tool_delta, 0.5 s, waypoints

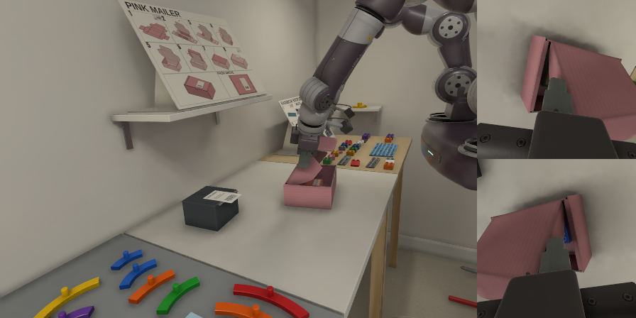R 242 244 977, -38 87 -31, 38 45 81, 0. L 164 243 783, -6 87 48, 27 -45 85, 0. Base. Camera 1181, -2 27 96, 100 8 0

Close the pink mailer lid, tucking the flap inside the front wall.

R470524529501498500500 L470476529498498500500 B500500500
